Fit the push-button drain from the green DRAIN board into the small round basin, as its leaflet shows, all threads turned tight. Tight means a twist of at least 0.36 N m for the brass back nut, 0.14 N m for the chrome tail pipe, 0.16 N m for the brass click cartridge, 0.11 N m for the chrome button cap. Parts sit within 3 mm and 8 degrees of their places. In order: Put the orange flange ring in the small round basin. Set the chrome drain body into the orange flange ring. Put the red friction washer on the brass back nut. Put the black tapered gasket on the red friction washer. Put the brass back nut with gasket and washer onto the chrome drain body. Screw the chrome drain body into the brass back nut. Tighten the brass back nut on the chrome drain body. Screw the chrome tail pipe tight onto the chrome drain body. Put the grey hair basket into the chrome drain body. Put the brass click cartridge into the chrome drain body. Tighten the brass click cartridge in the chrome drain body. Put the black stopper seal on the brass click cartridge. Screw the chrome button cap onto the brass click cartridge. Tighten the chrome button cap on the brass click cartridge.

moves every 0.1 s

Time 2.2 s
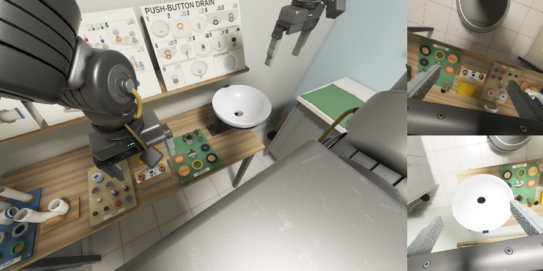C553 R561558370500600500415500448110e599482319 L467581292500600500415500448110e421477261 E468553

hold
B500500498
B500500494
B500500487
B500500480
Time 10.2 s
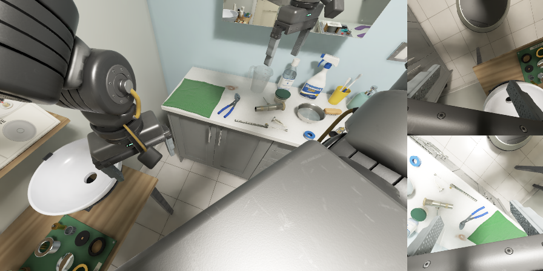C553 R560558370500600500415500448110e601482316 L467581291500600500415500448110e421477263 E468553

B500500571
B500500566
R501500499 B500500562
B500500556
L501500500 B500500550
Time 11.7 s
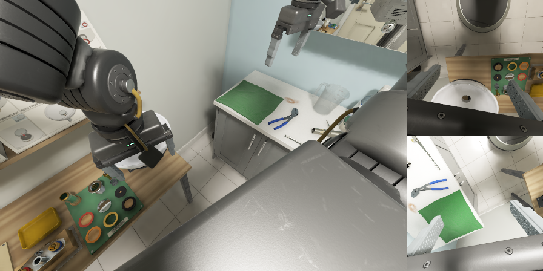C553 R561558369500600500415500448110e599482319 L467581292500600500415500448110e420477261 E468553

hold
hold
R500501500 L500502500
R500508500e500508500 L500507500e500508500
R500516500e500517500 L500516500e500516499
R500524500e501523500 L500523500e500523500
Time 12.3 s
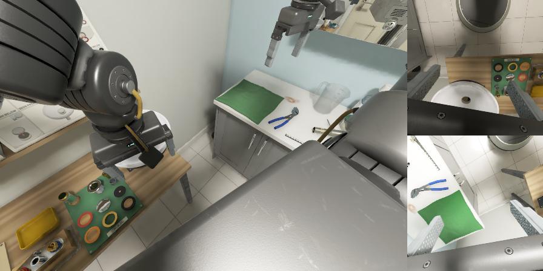C553 R561559370500600500415500448110e599483319 L467581292500600500415500448110e420477261 E468553

R500527500e502525501 L500527500e500525503
R500526500e501524501 L500526500e500524503
R500523500e500522500 L500523500e500523501
R500519499e499521499 L500519499e500520498
R500513499e498517498 L500514499e500516495
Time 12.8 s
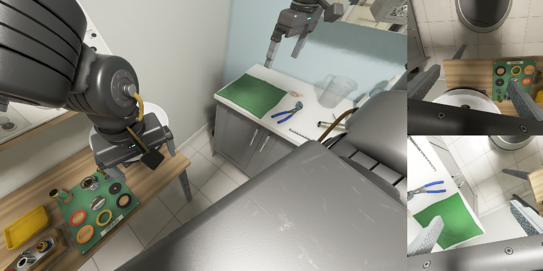C553 R561560369500600500415500448110e599483319 L467582292500600500415500448110e421478261 E468553

Le500508496
hold
hold
hold
hold
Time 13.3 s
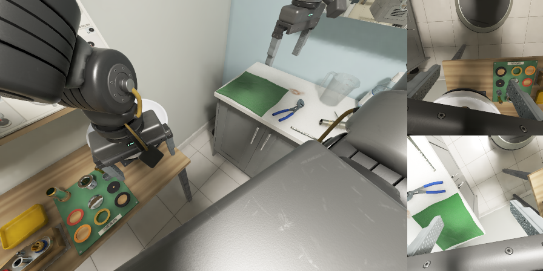C553 R561558370500600500415500448110e599482319 L467580292500600500415500448110e421477261 E468553

hold
E513497
E539490
E574481
E605473
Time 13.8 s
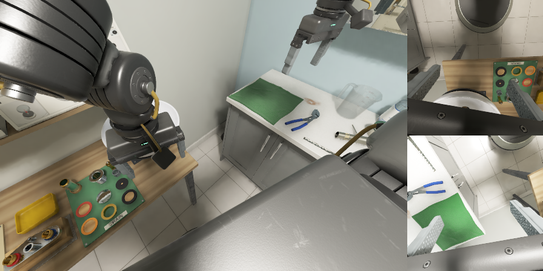C552 R573559363500600500410500456110e606483309 L473581294500600500410500456110e423478267 E474552

E626468
E633466
E623468
E600474
E566483
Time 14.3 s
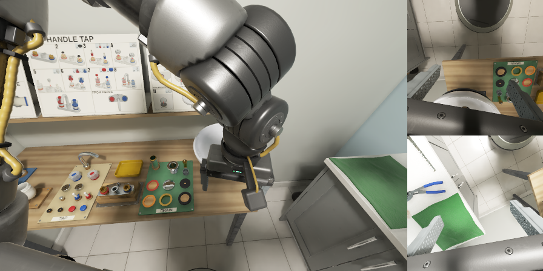C541 R640562281500600500403500525110e630486219 L519584294500600500403500525110e464481306 E514541

hold
hold
hold
hold
hold
hold
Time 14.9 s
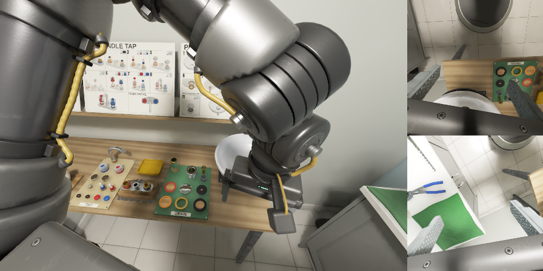C539 R645563264500600500407500536110e628487203 L527585291500600500407500537110e474482310 E521540

R496509491502494506500 L490502509499494499500
R492519481504488512500e510514475 L480504519498488497500
R489528472506483518500e515523466 L472507528497483496500
R486531468506481521460 L467508532496480495460
R484534468507479523500 L463509535496477495460
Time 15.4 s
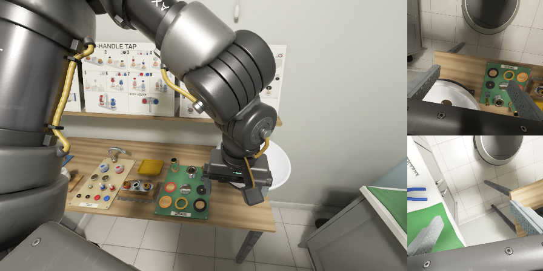C539 R641573254477597505404476515108e634496191 L516588302506600497401506515110e459485320 E521540

R482533472507478523500 L463509536496477495460
R480534476507477523500 L462510538496476495460e441517521
R477533480507479522500 L463510538496476495460e441518516
R473536485510483519500 L462511538496476495460e441521512
R470538491513488515500 L463513536495476495460e442524510
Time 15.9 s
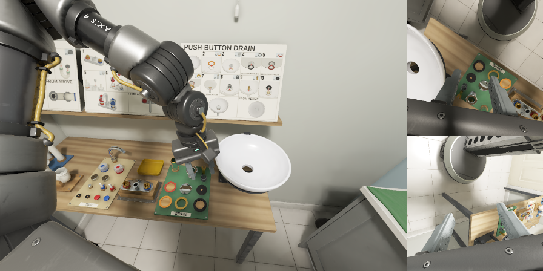C539 R632589243442582502420444479070e643514184 L499592319516598494404515476046e429494331 E521540

R467540499515493512500 L464517534496476495473e444534512
R464540506515496510500 L466523532496475497500e450541513
R461538515515497508500 L466531530497475504500e471541516
R460536520514497508500 L467538527497476512500e496531517
R461534522514498508500 L470543522497478516500e512530520
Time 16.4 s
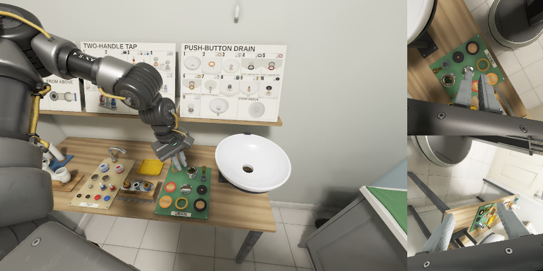C539 R614609245427567514435439454070e649538177 L481604336521598495424513437012e410513338 E521540

R463535522514498508500 L473546517497478518500e520529520
R463534522514499507500 L476547512497479517500e524529519
R461534521514499507500 L476549509497479516500e522536519
R461533521514499507500 L477549505498478513500e515539516
R461533522514498507500 L478549501500475510500e508539512
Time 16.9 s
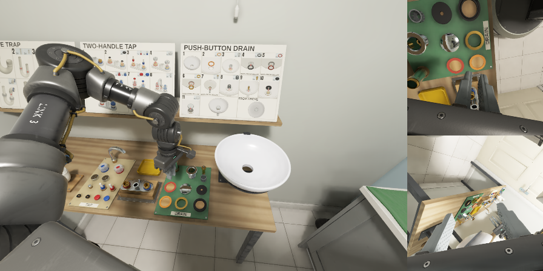C539 R593626257418550526446444437070e652559183 L467628343494599491454490412012e418531348 E521540

R461531523514498508500 L482546498503473504500e494537506
R460529523515498508500 L485543495506471499500e477543501
R458525524515498508500 L486541493507471496500e471542497
R456520527516499507500 L487538491507473495500e472538494
R456514531518505506500 L489532492506478496500e481527495
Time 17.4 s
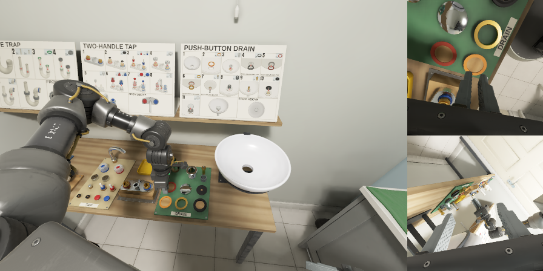C539 R569642270410528533458458420070e649588193 L458653341497600496506496400012e410551348 E521540

R457510533521511505500 L492524493505483497500
R458503535524517505500 L497512496503490498500
R459498536526520504500 L499505497
R461492537525520504500
R465489535522519503500
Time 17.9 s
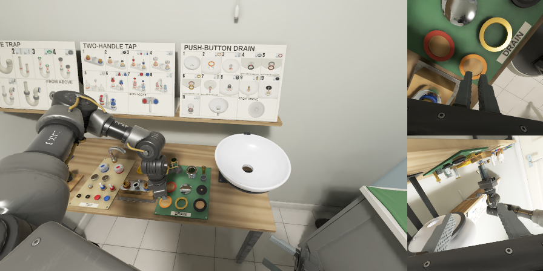C539 R549644287419504559441484421070e632616195 L456660339500600500522500403012e406556347 E521540

R471489529518516503500
R479490520513512502500
R489494511508507501500
R497498504
L500500500
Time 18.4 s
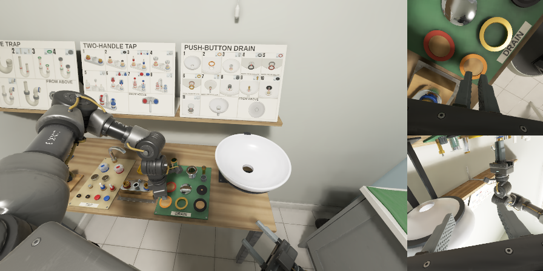C539 R538639298433484573426500432070e618629196 L456660339500600500522500402012e406556347 E521540

hold
hold
L499507500
L499514501
L498520501e499519498
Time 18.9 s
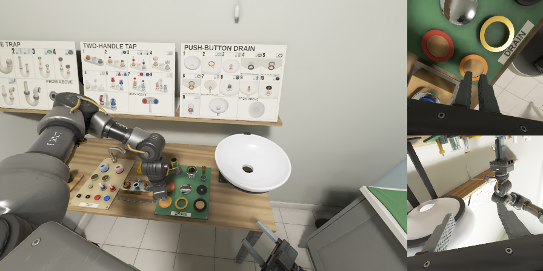C539 R538639298433484573426500433070e618629196 L456663339500600500522500402012e406558347 E521540

L498522501e496522497
L498521501e496520497
L499518500
L499513500
L500509500501501500500
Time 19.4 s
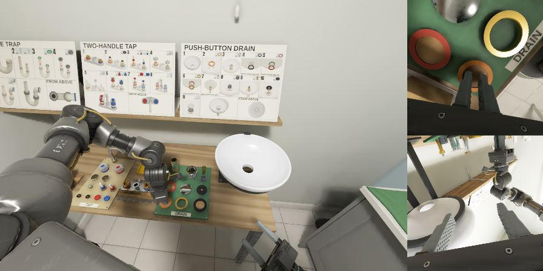C539 R538639298433484573426500432070e618629196 L455672339500600500522500402012e406567346 E521540

L500505500
L500502500500501500509
hold
L500501500500500500500
L500501499500499500500
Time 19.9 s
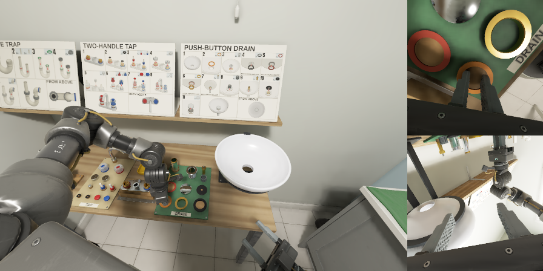C539 R538639298433484573426500432070e618629196 L455673339500600500521500402019e406568346 E521540

hold
hold
hold
hold
L500493499
L501483499
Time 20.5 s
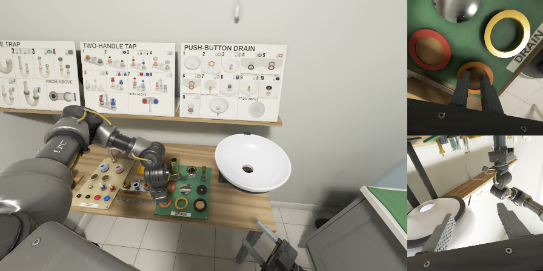C539 R538639298433484573426500432070e618629196 L455671339500600500522500402019e405567345 E521540

L509472500500497500500
L519466500500494500500
L530461501500491500500
L536459501500490501500
L537457502500489501500e536468510
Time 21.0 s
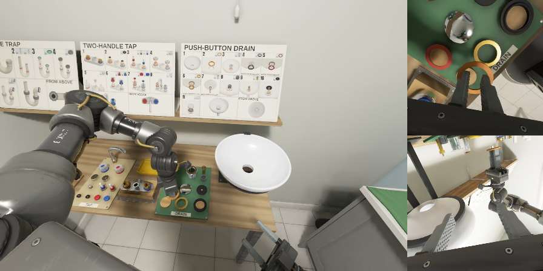C539 R538639298433484573426500432070e618629196 L468653340500600501534501406019e413557349 E521540

L535457504499488500500
L531455506499487500500
L528452508500487500500e522463501
L524450510500488500500e522453496
L522449512500488500500e518453493
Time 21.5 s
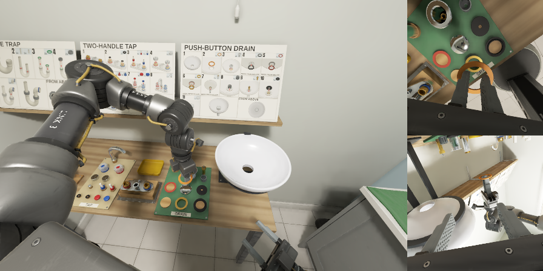C539 R538639298433484573426500432070e618629196 L481631343500600500553500415019e427537351 E521540

L521449512500488500500e515458491
L522449512500488500500e517455488
L526453511500488500500e522460488
L533457510500487500500e529468489
L542467507499486500500e537479492
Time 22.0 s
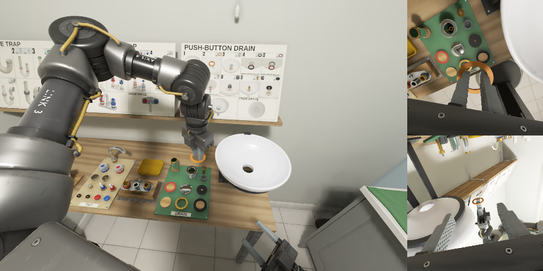C539 R538639298433484573426500433070e619629196 L497604349500600500572500431019e437516345 E521540

L549477505500486500500e547480490
L554488502500487500500e554486489
L556496500500488500500
L556505498500488500500
L553512496501487500500
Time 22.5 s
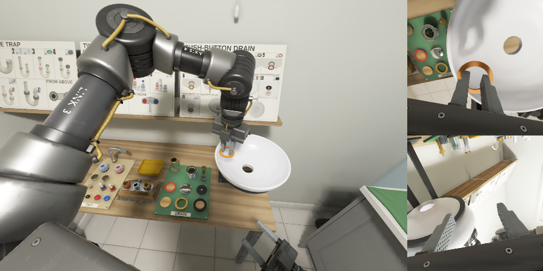C539 R538639298433484573426500433070e618629196 L524601349499600500586500449019e463512341 E521540

L545523494501487500500
L535531492500488499500
L524532493500490499500
L514527494501493500500
L506516497501496500500
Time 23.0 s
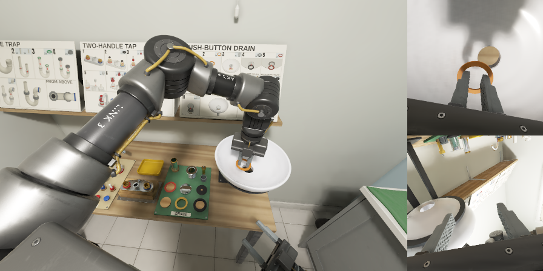C539 R538639298433484573426500433070e618629196 L539615346499600500594501465019e481524339 E521540

hold
hold
hold
hold
hold
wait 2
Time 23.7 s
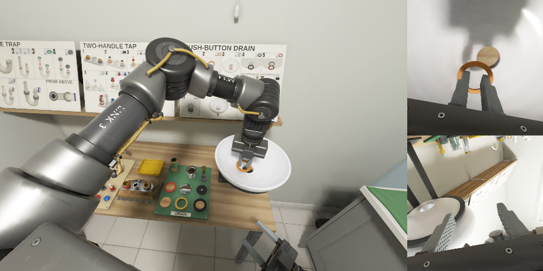C539 R538639298433484573426500432070e618629196 L539615346500600500594500466019e481525339 E521540

L506506505
L512513509
R500500500 L516518511
L516518510
L511516506
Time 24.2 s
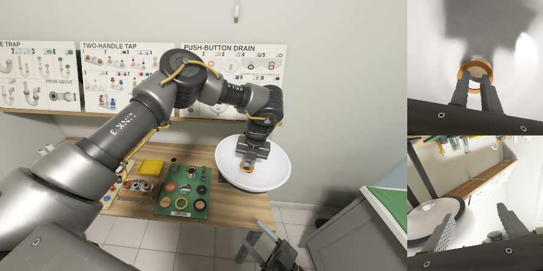C539 R538639298433484573426500433070e618629196 L544622350499600500594501466019e487531337 E521540

L504512503
L500507501
hold
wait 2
L500501500500500500491
L500501500500500500491
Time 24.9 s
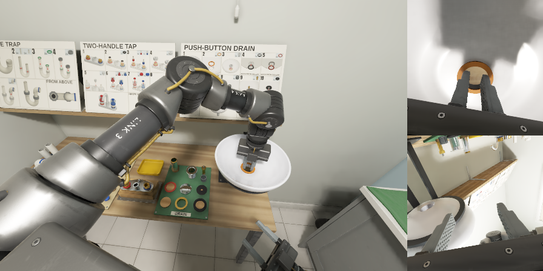C539 R538639298433484573426500432070e618629196 L546625351499600500594501466019e489533337 E521540

L500501500500500500491
hold
L500500499500500500497
hold
hold
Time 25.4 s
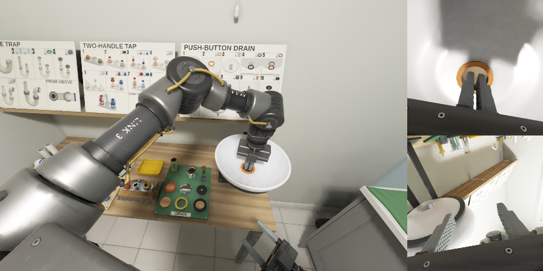C539 R538639298433484573426500432070e618629196 L546625350499600500594501466006e489533337 E521540

hold
L500492501
L500479501500499499500
L494466501501498499500
L482458501501498500500
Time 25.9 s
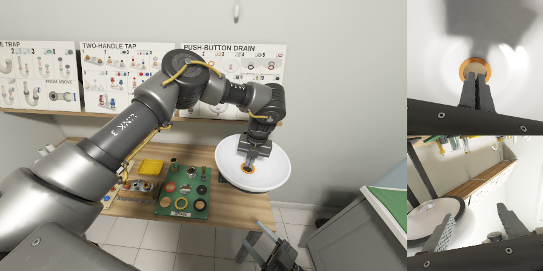C539 R538639298433484573426500432070e618629196 L545620350500600500594500467003e487528337 E521540

L471458501501497500500e468466504
L461463502501497500500
L453472502501497500500
L448482503501497500500
L445491503501497500500e445488510
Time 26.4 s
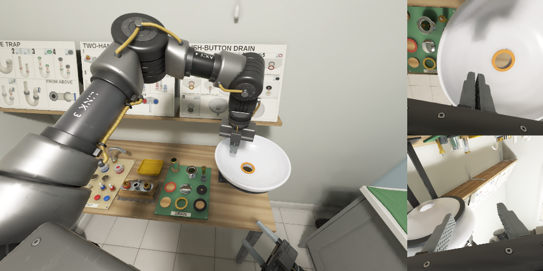C539 R538639298433484573426500432070e618629196 L525601352501600503596500472003e465515341 E521540

L443497502501497500500e446485504
L443504502501497500500e448489502
L446511502501497500500e451500504
L453523504501496500500e459511507
L463536506501496500500e468526512
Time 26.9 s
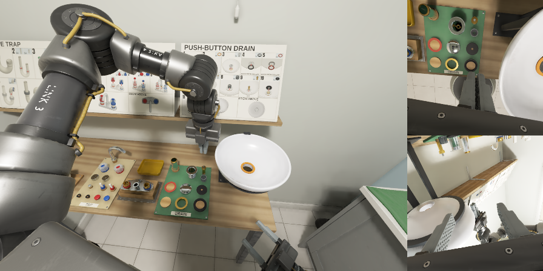C539 R538639298433484573426500432070e619629196 L498605353501600506597500477003e440513344 E521540

L474547507501496500500
L485553507501497500500
L491554508501497500500
L494553510501497500500
L493551515501497500500
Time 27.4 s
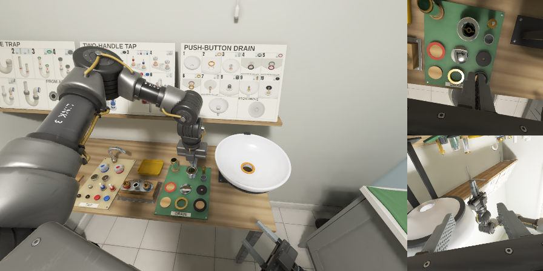C539 R538639298433484573426500432070e618629196 L489631357501600507599500483003e435532351 E521540

L492549523500497500500
L492543530499497499500e501531505
L492537535498497500500e506523503
L494528534498498500500e507520502
L496519529e508518501
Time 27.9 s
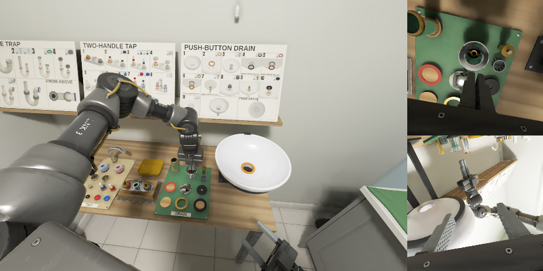C539 R538639298433484573426500433070e618629196 L485652372500600504599500488003e437547353 E521540

L498510521500499500500e505509501
L498505510500499500500
hold
hold
hold
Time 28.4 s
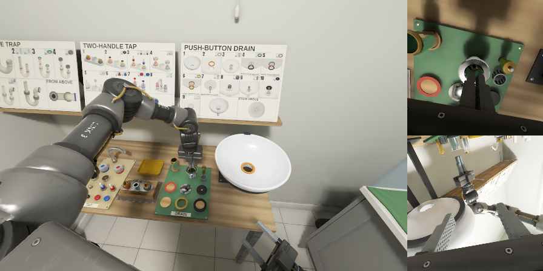C539 R538639298433484573426500432070e618629196 L485655377500600504599500489003e439550353 E521540

hold
hold
L499507499
L499515498
L499520498
L500518499
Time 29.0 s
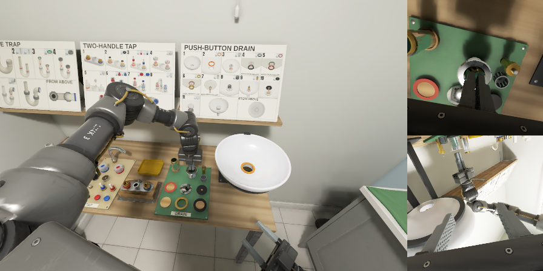C539 R538639298433484573426500432070e618629196 L484660377500600504599500489003e439554353 E521540

L499514499
L500510499500500500514
hold
hold
L500500501500499500500
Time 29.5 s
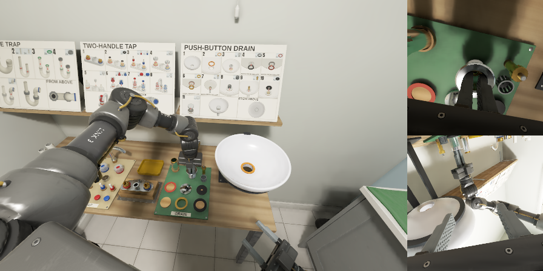C539 R538639298433484573426500432070e618629196 L484665377500600504599500489009e440557353 E521540

hold
hold
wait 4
L500491500
L501481498
L503471488
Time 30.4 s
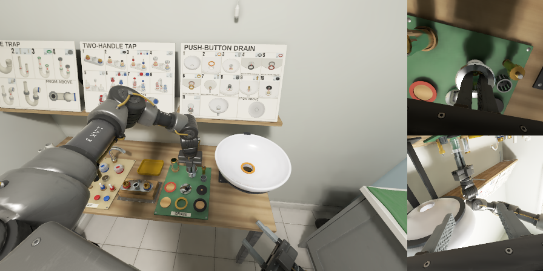C539 R538639298433484573426500432070e618629196 L484661376500600504600500490009e439555353 E521540

L504467476500501500500
L506464465500502500500
L508462460500502500500
L508457465500502500500
L508450474500502500500
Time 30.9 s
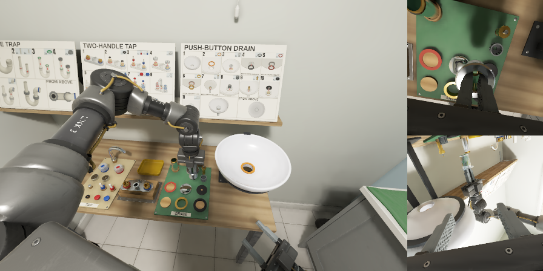C539 R538639298433484573426500432070e618629196 L487645362501600504599500488009e435542352 E521540

L506445483
L505443490499502500500
L505442493
L506441494499502500500e500459487
L508442494500502501500e503458485
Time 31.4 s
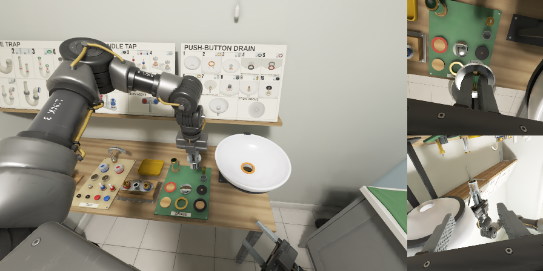C539 R538639298433484573426500432070e618629196 L490614355501600504599499484010e433523348 E521540

L512442494500502501500e509453480
L523450494500502500500e519459481
L535458496500502500500e530469485
L547472497499502500500e543482490
L553486498499502500500
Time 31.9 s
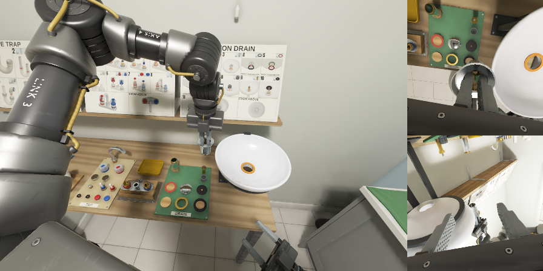C539 R538639298433484573426500433070e618629196 L504591353501600504598500481010e445506340 E521540

L558497498500502500500
L557505498501502500500
L555515497501502500500
L550523497500502500500
L544531498500502499500
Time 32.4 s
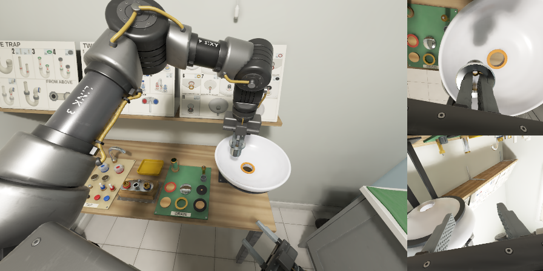C539 R538639298433484573426500433070e618629196 L532595351500600504597501477010e473511336 E521540

L537536499500502499500
L527533499
L519526499
L510514499
hold
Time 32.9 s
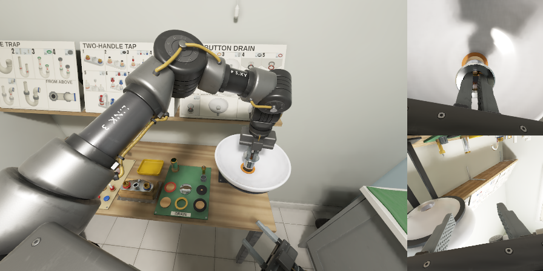C539 R538639298433484573426500433070e618629196 L546610350501600503597500475010e487522335 E521540

hold
L499500500
hold
hold
L500505500
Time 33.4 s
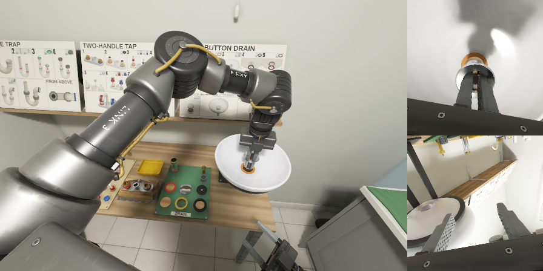C539 R538639298433484573426500432070e618629196 L546610350501600503597500476010e487522335 E521540

L499511500
L499516500
L499518500500501500500e503507501
L500518500e503508501
L500518499
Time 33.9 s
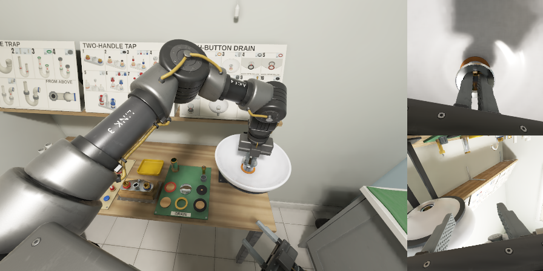C539 R538639298433484573426500432070e618629196 L546618350501600503597500475010e488526336 E521540

L499518500
L499517500
L500514500
L500511500
hold
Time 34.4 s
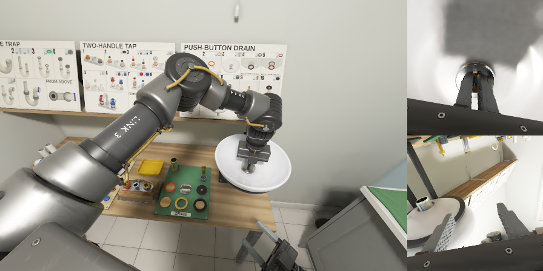C539 R538639298433484573426500432070e618629196 L546626350501600503597500475010e489532337 E521540

hold
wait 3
L500501500500500500496
hold
hold
hold
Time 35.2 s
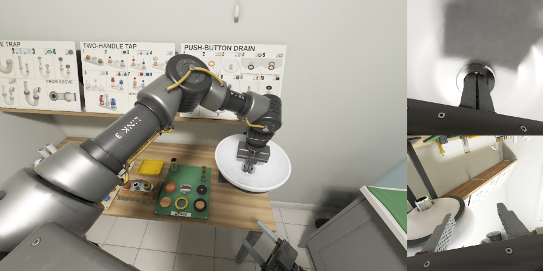C539 R538639298433484573426500432070e618629196 L546627351501600503597500475002e489532337 E521540

L500497500
L500485499
L498472500500501500500
L489461500500503500500
L479456501500504500500
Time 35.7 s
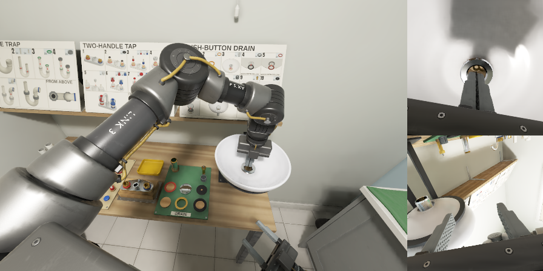C539 R538639298433484573426500432070e618629196 L544617351501600504596500473002e486526337 E521540

L467457502499504500500
L459463502499503501510
L452473502499503501500
L447483502499504501500e450480507
L445493502499504500500
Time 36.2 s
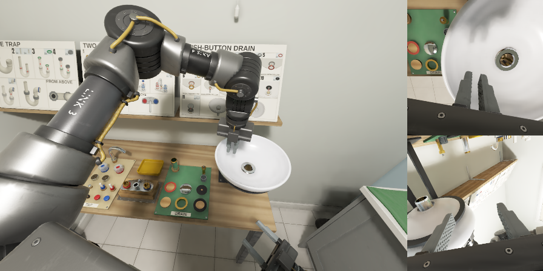C539 R538639298433484573426500432070e618629196 L523601352501600503594500467012e464512340 E521540

L443499502499504500500
L444506502499504501500
L445513502499504501500
L452524502499504501500
L459535503499504501500e467519508
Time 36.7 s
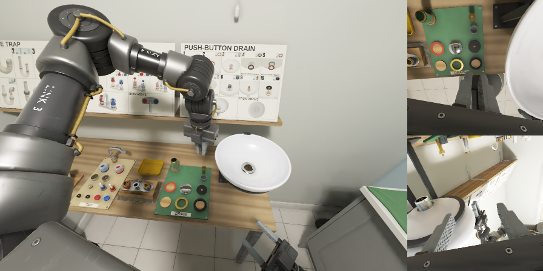C539 R538639298433484573426500432070e618629196 L495606353501600502592500460012e438513344 E521540

L469544504499504500500e479525509
L476549504499504500500
L480552504499503500500
L481552504500503500500
L477552504500503501500
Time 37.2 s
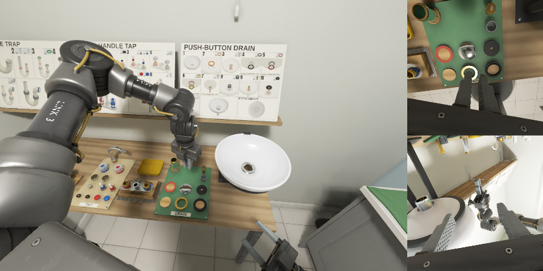C539 R538639298433484573426500432070e618629196 L482631355500600500589500454012e429529349 E521540

L475548505500504500500e481542506
L471547505500503500500e471549503
L468545506500503500500e471544500
L465541507500503500500e471533497
Re498499499 L466536507e470531493
